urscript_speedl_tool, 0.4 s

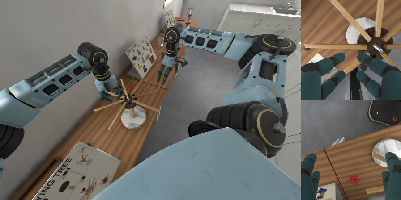R 103 403 467, 0 100 -2, -65 -1 -76, 112, tips 18 -66 131, 19 67 131, -19 66 131, -19 -66 131. L -187 405 308, 0 100 0, 93 0 37, 20, tips 19 18 131, 19 -18 131, -19 -18 131, -19 18 131. Base. Camera 738, 0 82 58, 100 0 0

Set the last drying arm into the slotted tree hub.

speedl(in_tool([0.006, 0.007, -0.005, 0.01, -0.01, 0.00]), a=5) # right
rq_move(0) # right
set_thumb([0.000, 0.000, 0.000]) # right
set_index([0.000, 0.000, 0.000]) # right
set_middle([0.000, 0.000, 0.000]) # right
set_ring([0.000, 0.000, 0.000]) # right
speedl(in_tool([-0.008, -0.004, -0.004, 0.00, 0.01, 0.00]), a=5) # left
rq_move(210) # left
set_thumb([0.000, 0.000, 0.000]) # left
set_index([0.000, 0.000, 0.000]) # left
set_middle([0.000, 0.000, 0.000]) # left
set_ring([0.000, 0.000, 0.000]) # left
set_base([0.000, 0.000, 0.001])
